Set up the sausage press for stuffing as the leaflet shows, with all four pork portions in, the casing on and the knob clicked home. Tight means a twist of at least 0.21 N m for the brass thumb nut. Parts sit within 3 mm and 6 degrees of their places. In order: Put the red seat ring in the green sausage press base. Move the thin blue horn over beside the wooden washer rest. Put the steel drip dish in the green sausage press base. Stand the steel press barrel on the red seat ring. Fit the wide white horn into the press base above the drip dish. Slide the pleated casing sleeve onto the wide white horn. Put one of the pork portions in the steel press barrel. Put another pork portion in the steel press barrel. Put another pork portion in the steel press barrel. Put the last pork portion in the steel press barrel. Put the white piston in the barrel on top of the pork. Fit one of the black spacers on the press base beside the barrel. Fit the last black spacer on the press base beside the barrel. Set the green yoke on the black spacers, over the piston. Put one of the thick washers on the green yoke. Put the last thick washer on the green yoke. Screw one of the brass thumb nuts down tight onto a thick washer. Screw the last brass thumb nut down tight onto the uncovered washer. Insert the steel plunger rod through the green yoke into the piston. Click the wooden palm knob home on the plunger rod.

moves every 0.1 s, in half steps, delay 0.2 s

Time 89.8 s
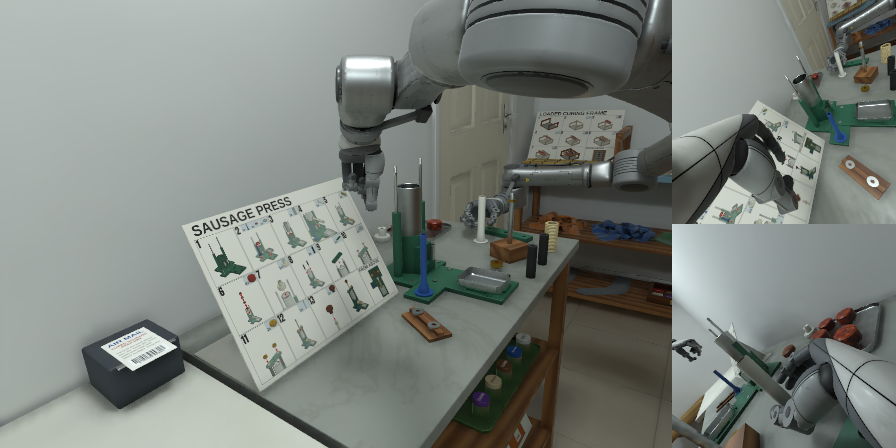C517 R601600550473521406404500527032t515527634i525575635m507575635r489543571e700566535 L510550428500600500509500400011t517469622i518430623m507453580r489457571e534489318

Rt501504500i500494500m500495500
Ri500494500m500495500
Rt500503500i500495500m500495500
Rt501503500i500494500m500495500
Rt500499500i500494500m500500499
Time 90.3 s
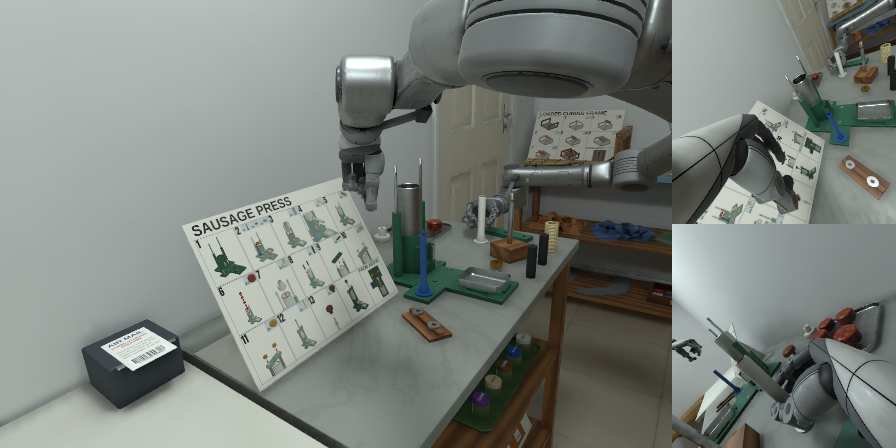C517 R601600550473521406404500527019t516532634i525568636m507567635r489543571e700566535 L510550428500600500509500400011t517469622i518430623m507453580r489457571e534489318

Rt500502499i500498499m500498499
Rt501513497i499495498m500495498r500500498
Rt502523493i498492496m499490496r500500497
Rt503527491i498488496m499488495r500500497
R503494497t502525491i498488495r500500497
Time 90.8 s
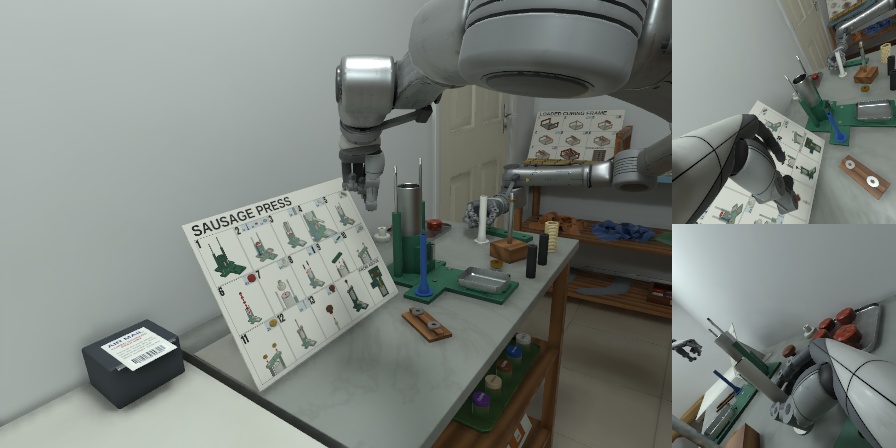C517 R601600550473521406404500527016t515532634i526564636m507564635r489543571e700566535 L510550428500600500509500400011t517469622i518430623m507453580r489457571e534489318

R503482497t502525491i498487495m499488495r500500497
R501466496503500500500t502524491r500500497
R501450490506498502500t502525491r500500497
R500440479509496505500t502525491r500501497
R498436463516492509500t502525491r500501497e526470510
